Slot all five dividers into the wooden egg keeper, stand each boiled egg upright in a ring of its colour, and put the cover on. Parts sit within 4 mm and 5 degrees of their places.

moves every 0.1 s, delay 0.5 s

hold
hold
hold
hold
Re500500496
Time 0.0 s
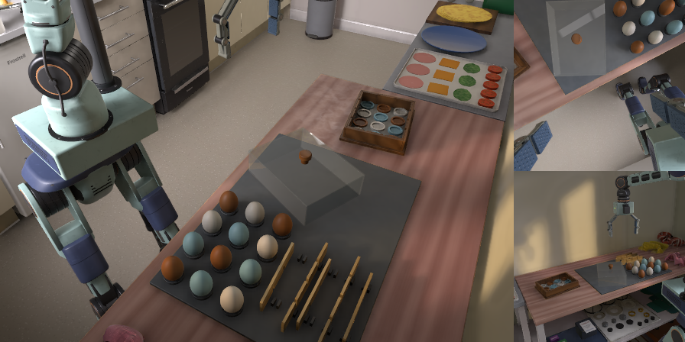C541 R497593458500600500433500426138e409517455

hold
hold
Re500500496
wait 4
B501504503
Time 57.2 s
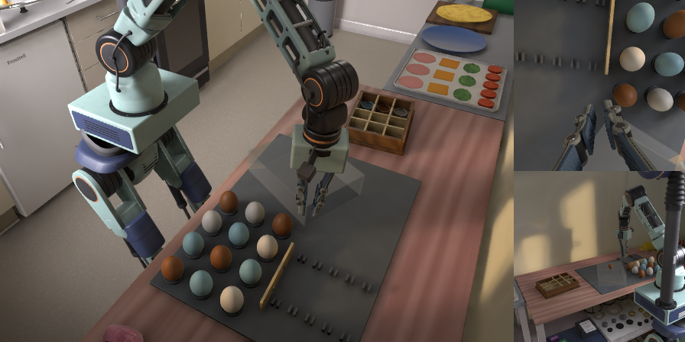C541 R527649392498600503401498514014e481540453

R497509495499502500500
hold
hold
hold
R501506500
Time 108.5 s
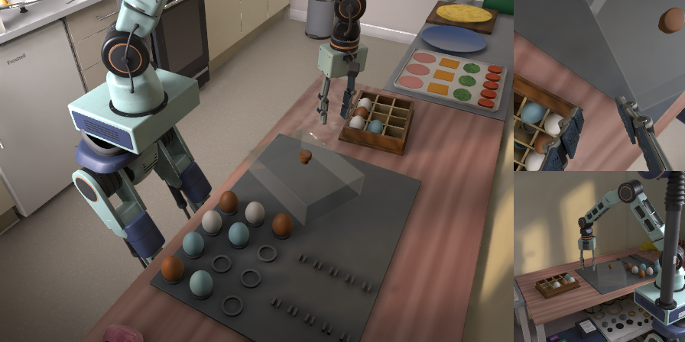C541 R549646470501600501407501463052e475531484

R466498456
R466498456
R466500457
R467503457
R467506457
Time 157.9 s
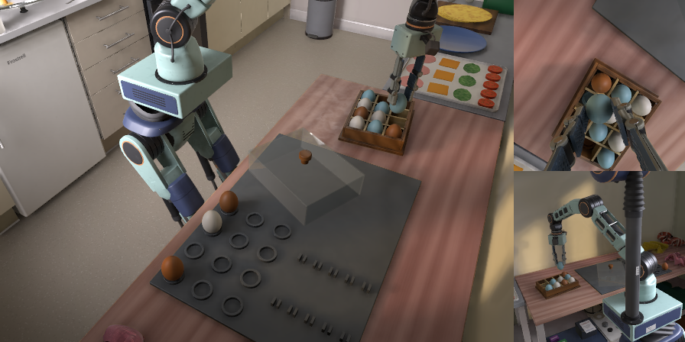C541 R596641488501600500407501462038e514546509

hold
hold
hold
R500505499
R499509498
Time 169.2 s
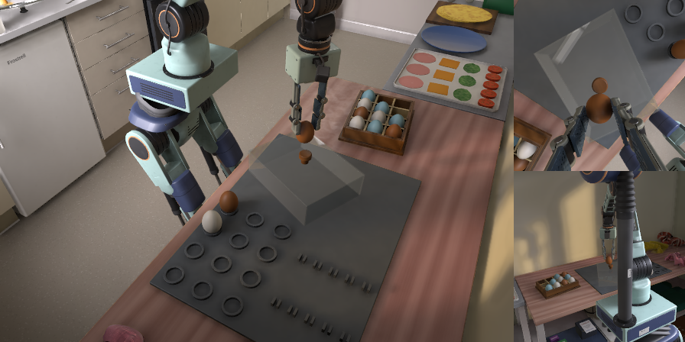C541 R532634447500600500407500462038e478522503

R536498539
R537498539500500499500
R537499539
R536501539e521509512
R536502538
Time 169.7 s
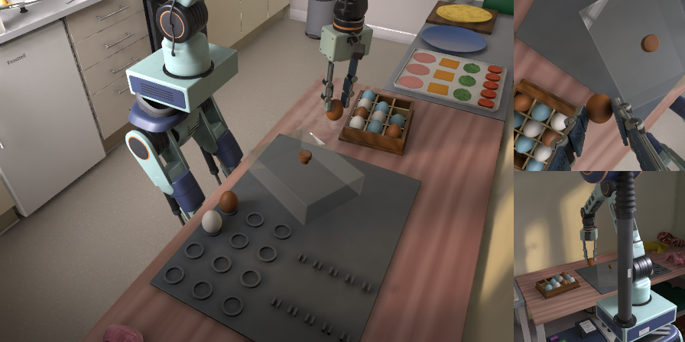C541 R552633469500600500407500462038e484523509

R537503539
R537504538
R537506539
R535509538
R533515536
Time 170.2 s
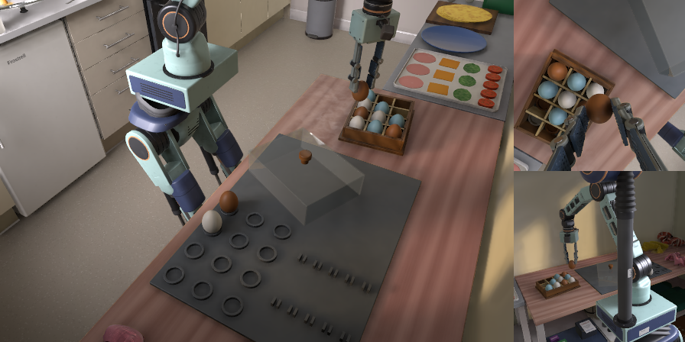C541 R572633491500600500407500462038e493527515

R530520531
R520520520
R509517510
R502509502
hold
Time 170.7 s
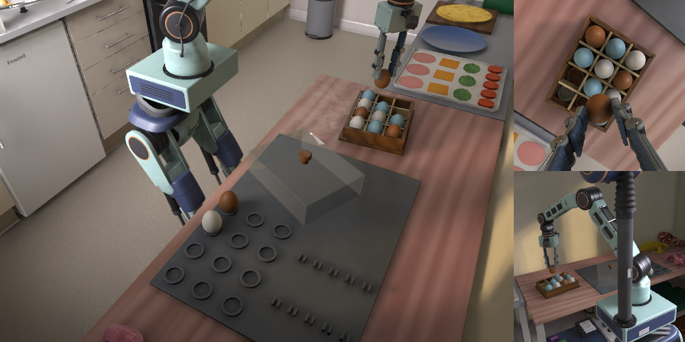C541 R591637512500600500407500462038e507535521

hold
R499499500500500499500
hold
hold
R501511500
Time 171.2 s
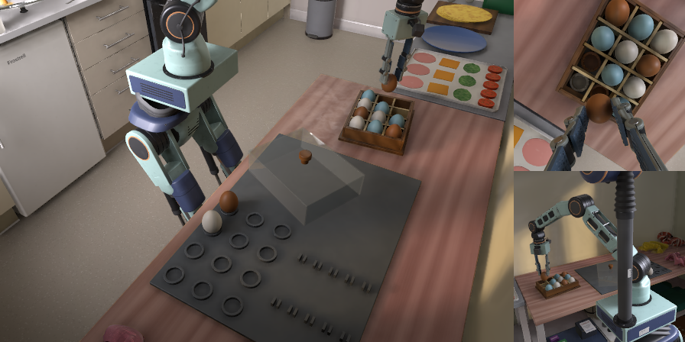C541 R599645520500600500407500462038e516543525

R501522500501500501500
R500527500
R500524499
R500520500
R500516501
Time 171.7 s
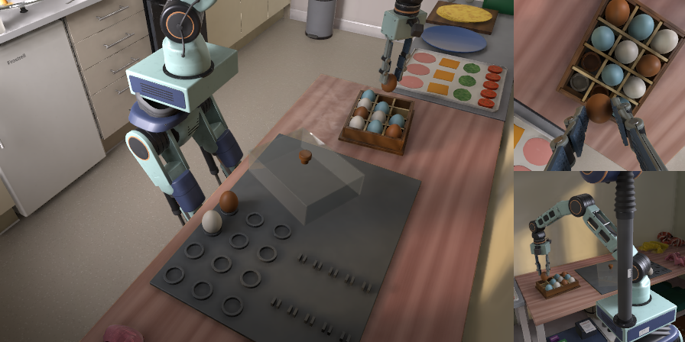C541 R598645520502600500407501462038e516543525

R500511501
R500506500
R500503500
hold
hold
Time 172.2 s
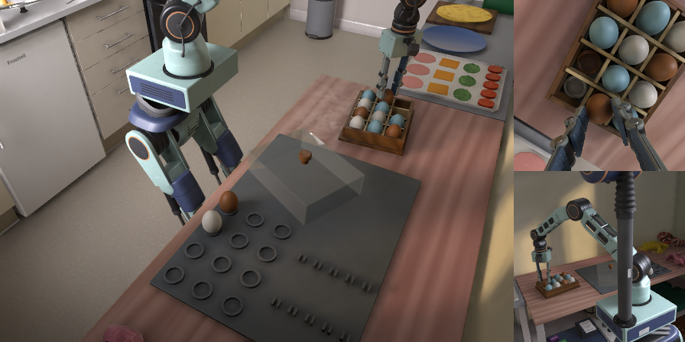C541 R599658520500600501407501462038e520547524

hold
R500500499500500500509
hold
hold
hold
R499495500
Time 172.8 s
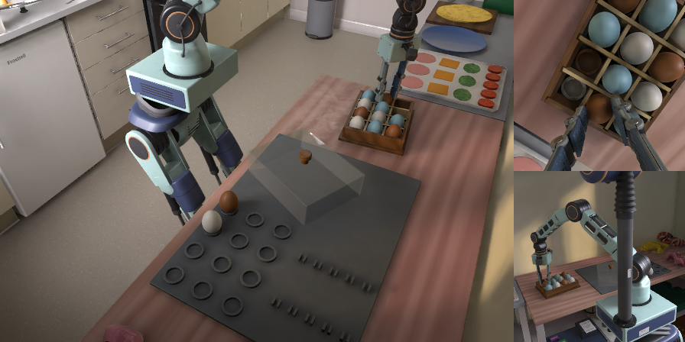C541 R599661520500600501407501462038e521549524

R499487500
R492480493
R480477481
R468479471500501500506
R463484467
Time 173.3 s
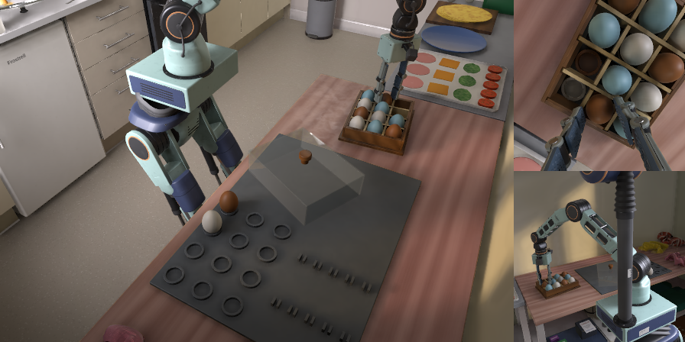C541 R599661520500600501407501462047e521549524

R461489465500500501500
R460492464
R460494464
R460495464
R460496463
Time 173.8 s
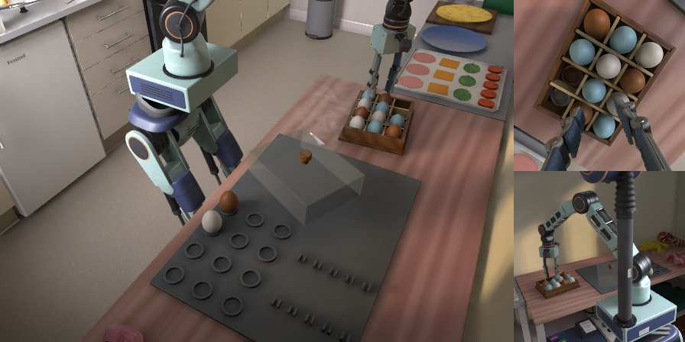C541 R589650511501600501407502463051e512540521

R460497463
R460497464
R460498464
R460498464
R460499464
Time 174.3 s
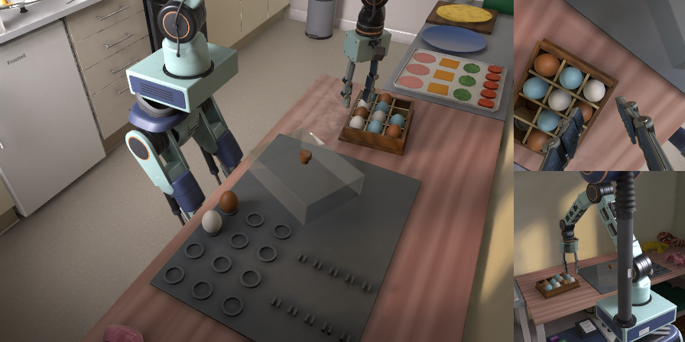C541 R565646488501600501407501463053e495528513

R460499464
R459498463
R460498464
R460499463
R461500464
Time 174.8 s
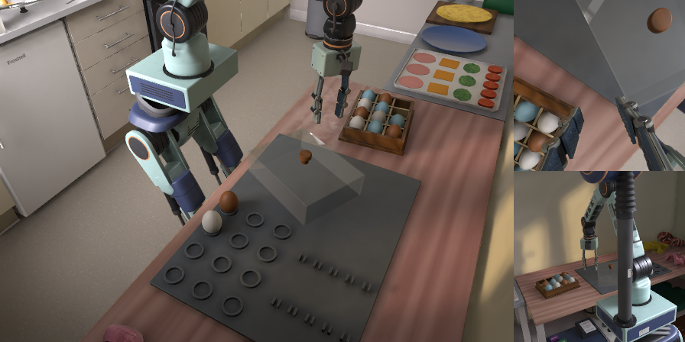C541 R545645470501600501407501463053e485524509

R460500463
R459500464
R460501464
R460503464
R460505464
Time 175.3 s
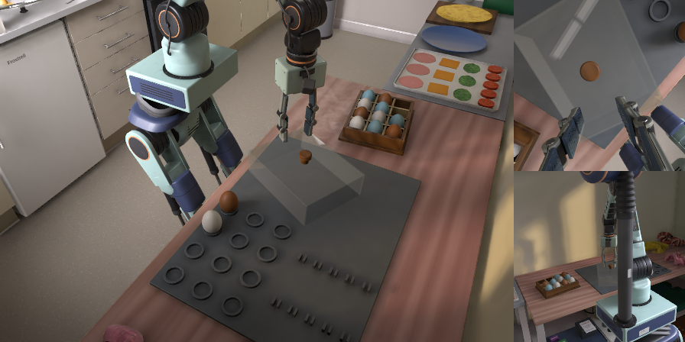C541 R523644450501600501407501463053e478522504

R461507464499500501500
R463511466
R471514473
R482515483
R492512493
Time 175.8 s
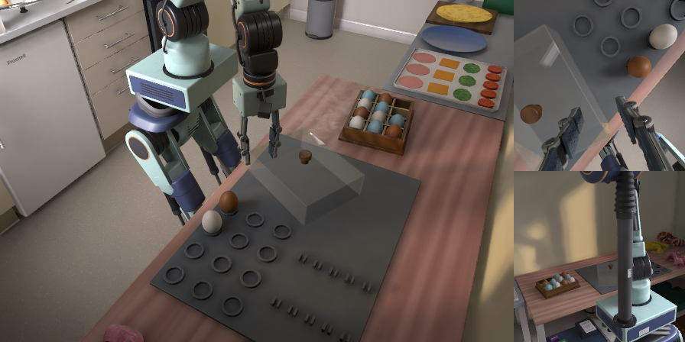C541 R501645429501600501407501463053e474523496

hold
R500501500
hold
hold
R501508499
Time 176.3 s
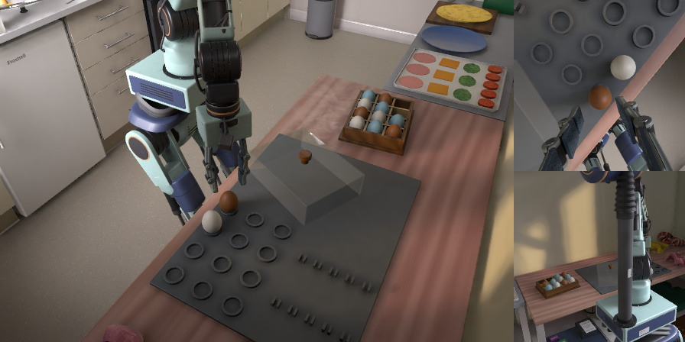C541 R486652415500600501407501463053e473528484

R501515499
R501518499
R500515500
R500511500
R500507500
R500504500
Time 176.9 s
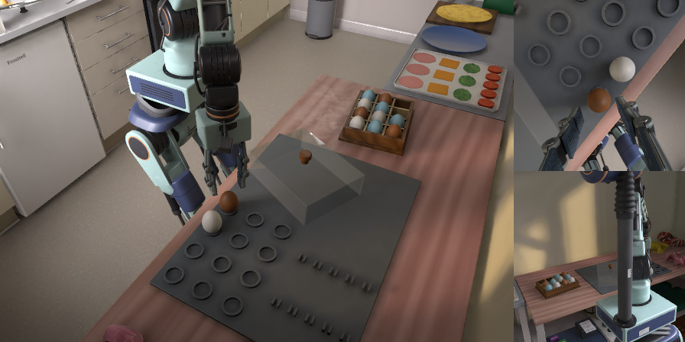C541 R485654415500600500407500463053e473529483

hold
hold
R500500500500500500483
hold
hold
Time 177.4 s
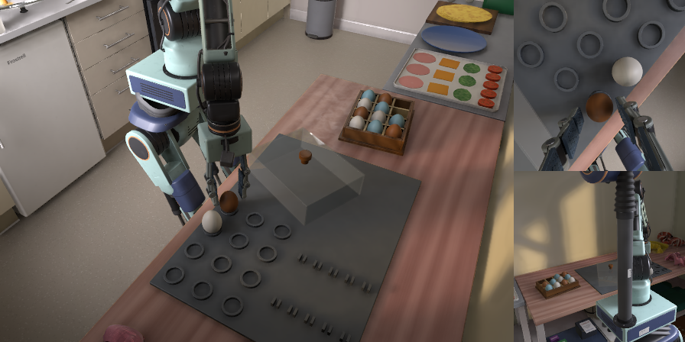C541 R486661415500600500407500463053e475532479

hold
hold
hold
R500491500
R502481501
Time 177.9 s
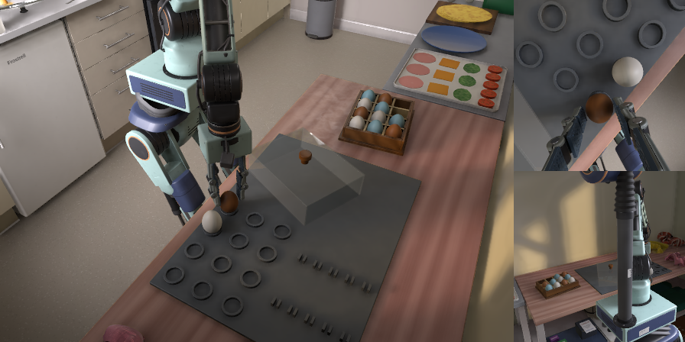C541 R486662415500600500407500463038e475532479

R507468505
R515459511
R525460518
R533468524
R539477528
R541483530
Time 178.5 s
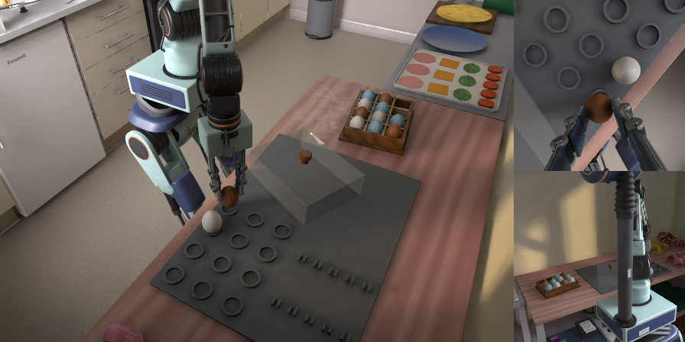C541 R486656415500600500407500463038e474530481

R542489531
R543493531
R544496532
R545497532
R544499531
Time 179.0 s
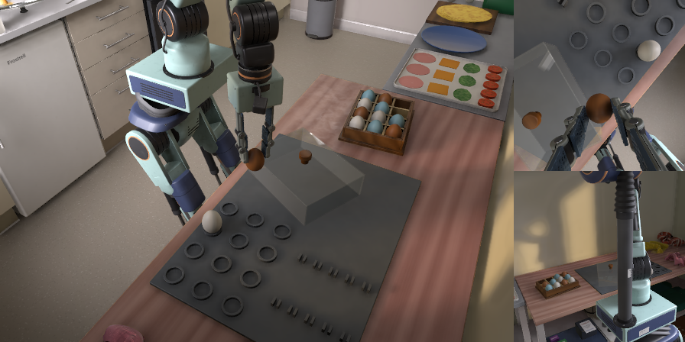C541 R505637429500600500407500463038e473522498

R544501532
R543503531
R544504532
R545503532
R544503532
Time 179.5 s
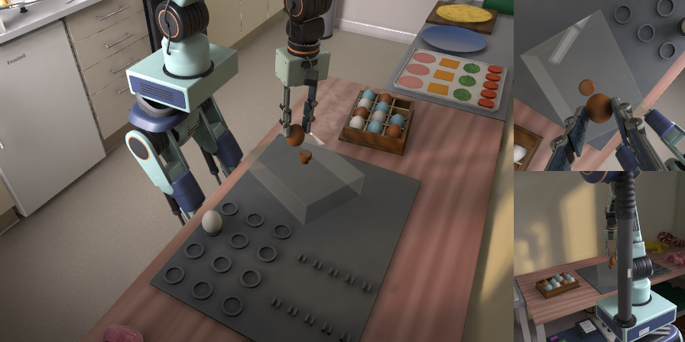C541 R529635447500600500407500463038e478522504

R543503531
R544504532
R544504532
R544504532
R544504532
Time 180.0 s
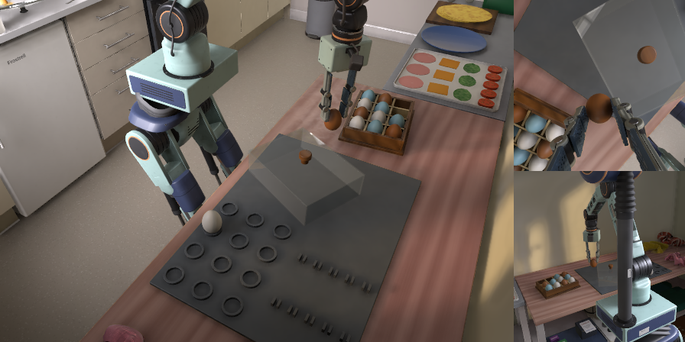C541 R553637465499600500407499463038e488525507

R543505531
R544505532
R544506531
R543507531
R540508529
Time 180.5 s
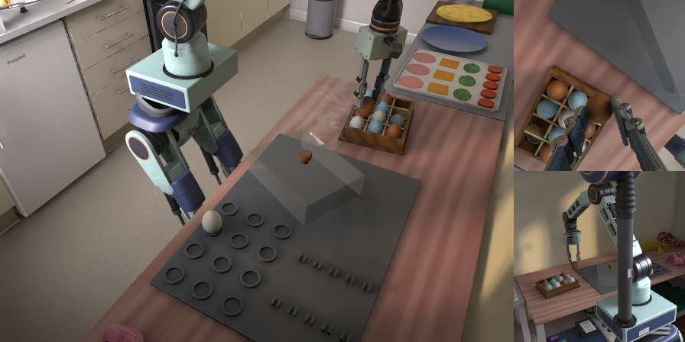C541 R575639481499600500407499463038e499531510

R529509522
R518508513501500498500
R508504505
hold
hold
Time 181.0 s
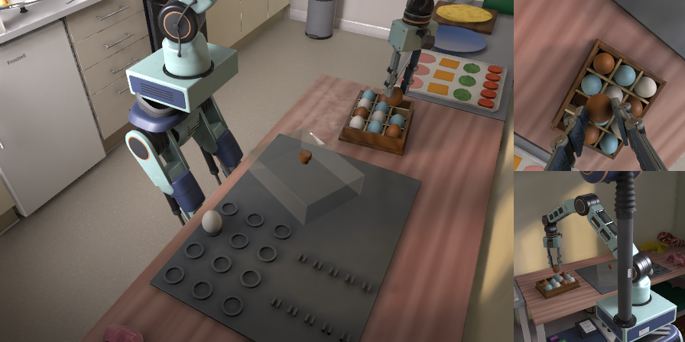C541 R598642499499600500407499463038e515543515

hold
R500511500499500499500
R500521500
R500526501499500499500
R500524500
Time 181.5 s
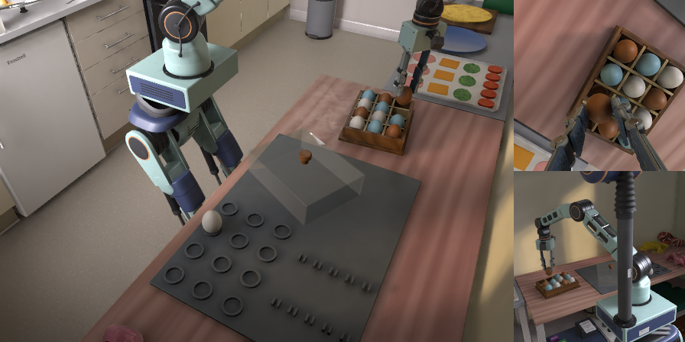C541 R605645504500600501407501463038e522550517

R500521500
R501516500
R500511500
R500507500
hold
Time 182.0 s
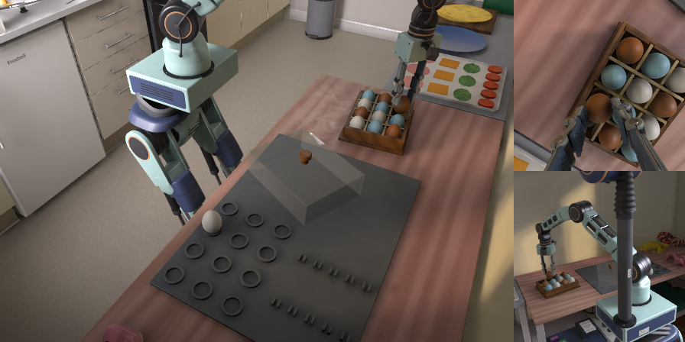C541 R605654504502600500407502463038e523551517

R500500500
hold
hold
R500500500500500500509
hold
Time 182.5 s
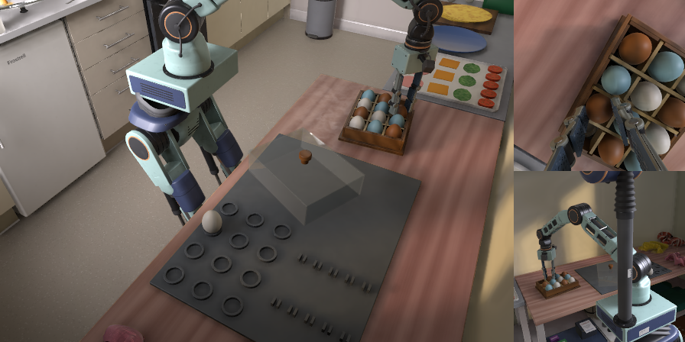C541 R605661504502600500407502463038e525554517

hold
hold
R500498500
R499492500
R497484498
R485478488
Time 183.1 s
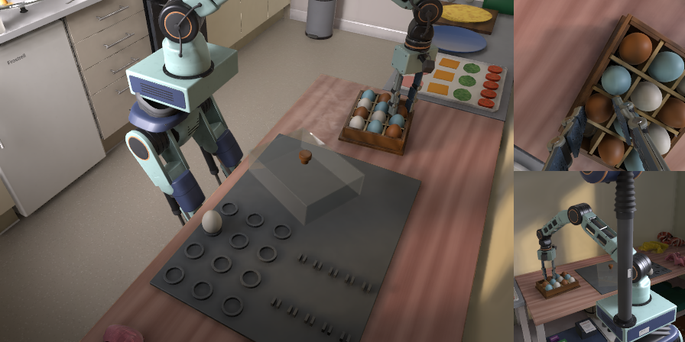C541 R605661504502600500407502463047e525554517

R472475477500500501506
R463479470
R459486468
R457490467
R457491466
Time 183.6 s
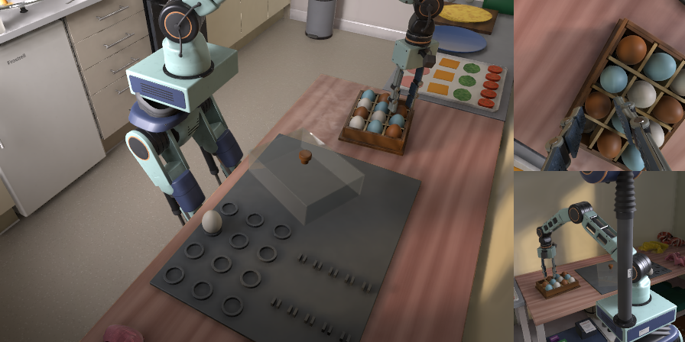C541 R603655502502600500407502463047e521550516

R457493466
R458495467
R458495466
R458496466
R458496466500500501500
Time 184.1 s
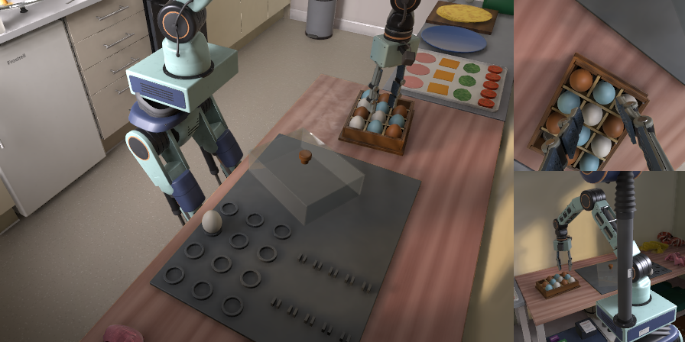C541 R583647486502600500407502463053e509538511

R457497466
R457497466
R458497467500500501500
R458497467
R457497466
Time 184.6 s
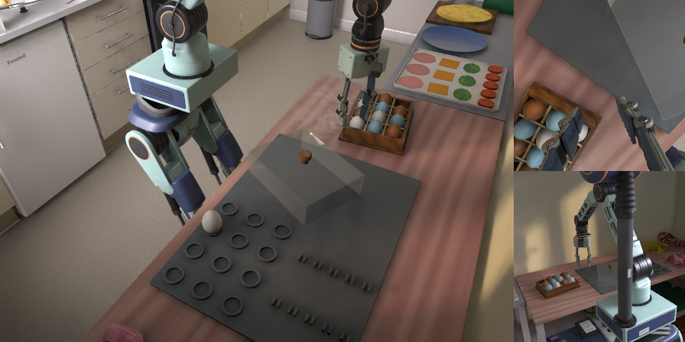C541 R560644467502600500407502463053e495529506

R458497467500500501500
R458497467
R458498466
R457499466
R458500467500500501500
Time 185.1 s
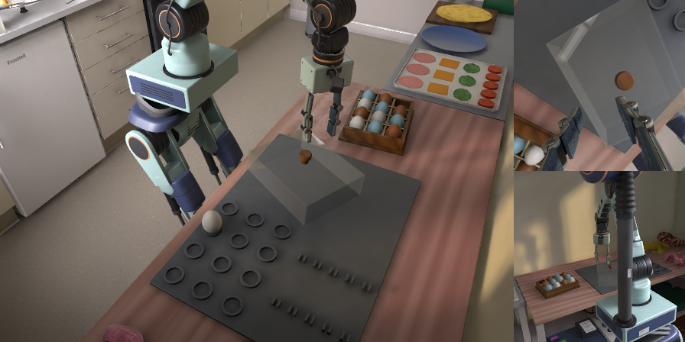C541 R534642446502600500407501463053e482525500

R457500466
R458501466
R458502466
R458505466
R458508467
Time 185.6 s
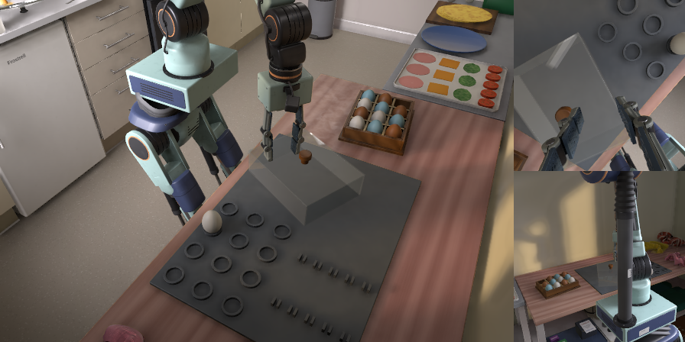C541 R511642427501600500407501463053e476525493

R460514469
R466519473
R477520482499500501500
R490517492
R497510498
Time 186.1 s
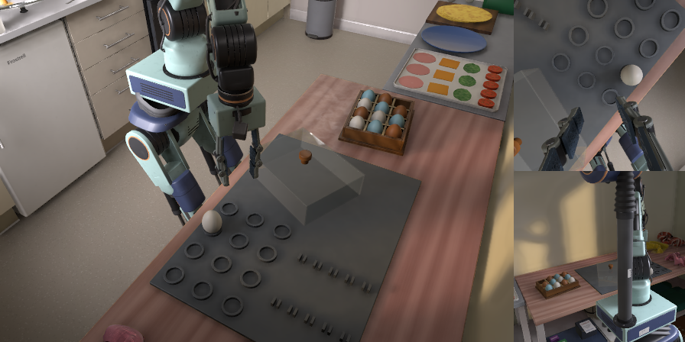C541 R490643410501600501407501462053e473528485

hold
hold
hold
hold
hold
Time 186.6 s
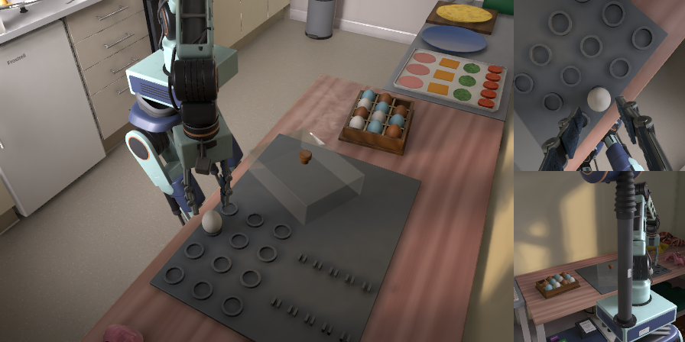C541 R477653400500600500407500462053e470534473

R501508499
R502516499
R501518499
R500515500
R500511500
R500508500
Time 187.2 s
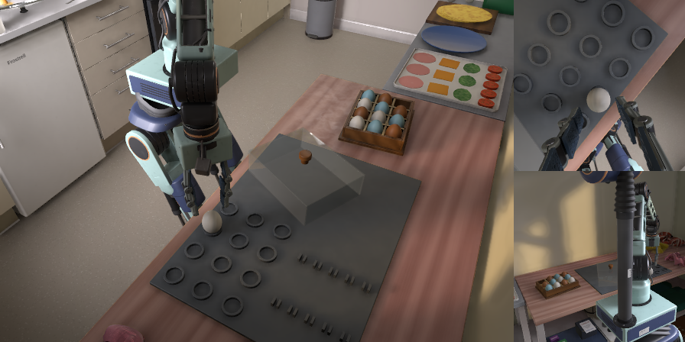C541 R477653400500600500407500463053e470534473

hold
hold
R500499500500500500483
R500500500
hold
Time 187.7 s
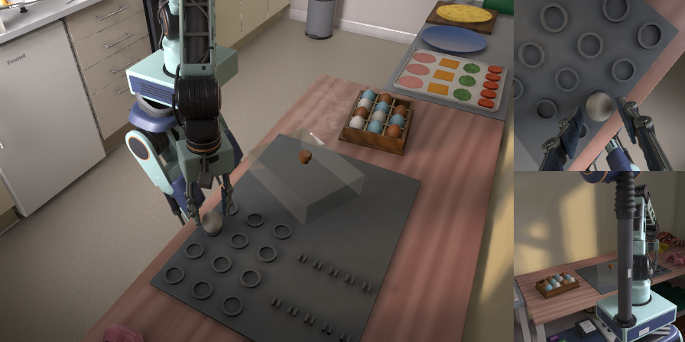C541 R477661399500600500407500463053e472537469

hold
hold
hold
R500491501
R501481502
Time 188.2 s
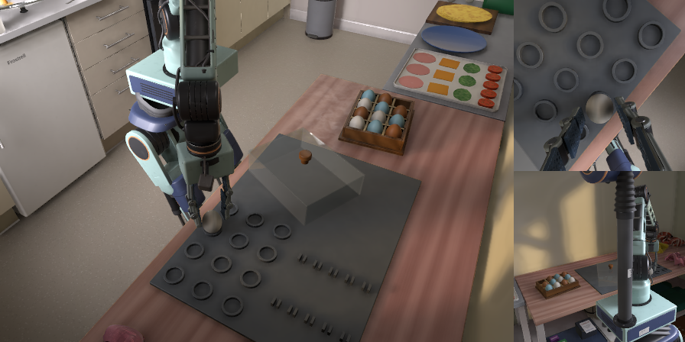C541 R477661399500600500407500463044e472538469

R507467506
R515458512
R525459520
R532467528
R537476532
R539482533
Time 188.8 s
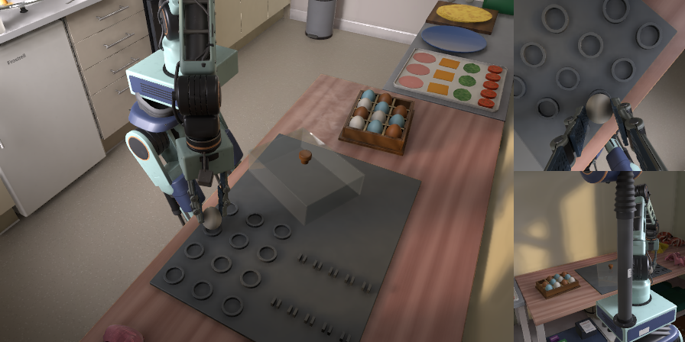C541 R478657400500600500407500463038e471536471

R541488535
R541492535
R542495535
R542497536
R542499536
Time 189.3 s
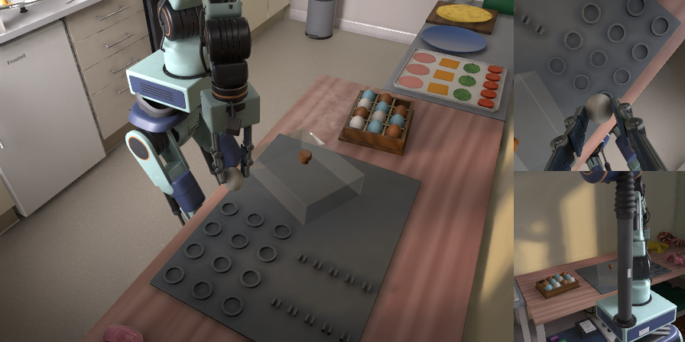C541 R494637414500600499407500463038e472525490

R543500536500500499500
R542501535
R542501536
R542502535
R542502536
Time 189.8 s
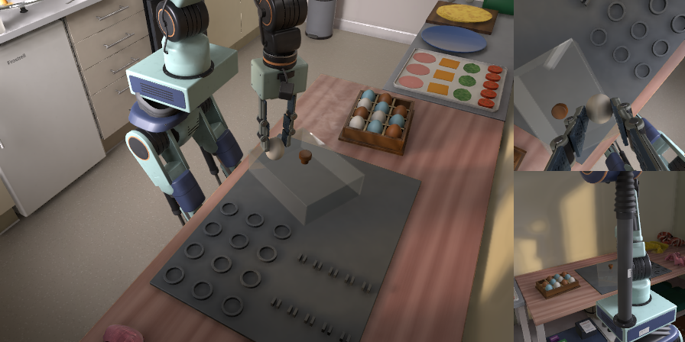C541 R514634431500600499407499463038e474522499

R543502536
R542502535
R542503536
R542502536
R543502537
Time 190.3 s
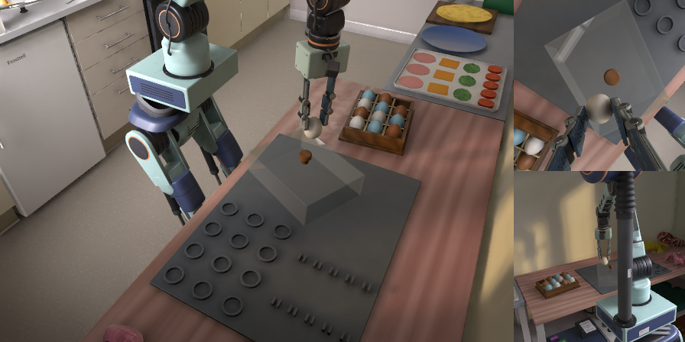C541 R537635452500600499407500463038e480523504

R542502535500500499500
R542503535
R542503536
R543504536
R543504536
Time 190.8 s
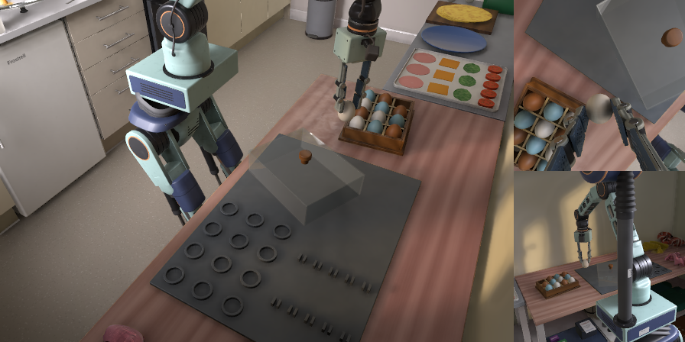C541 R561636472500600499407500463038e491526508

R542505536500500498500
R542506536
R541509535
R538511532
R527512523
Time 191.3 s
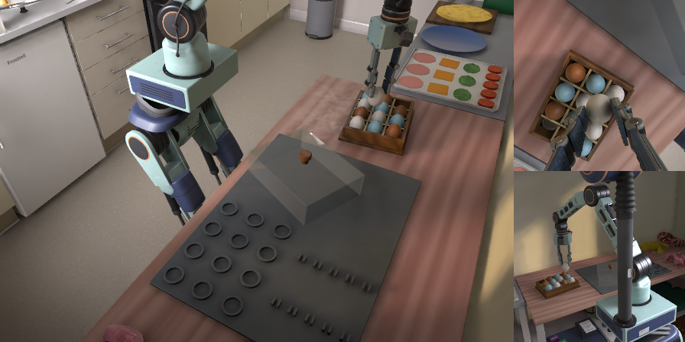C541 R584638492500600499407500463038e505534513

R515511513
R507507505
R502502501
hold
hold
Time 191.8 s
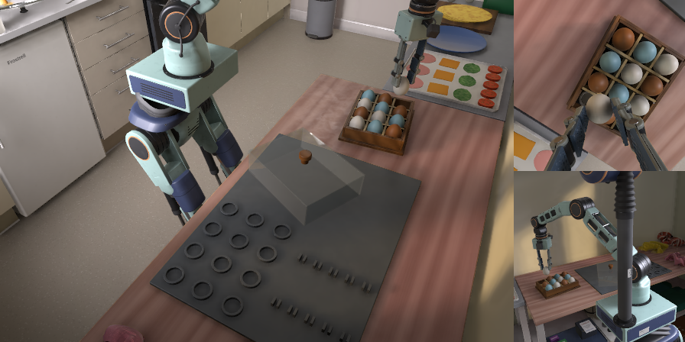C541 R607642513501600499407500463038e523551521

R500510499
R500521499
R499526500
R500524500
R500520500
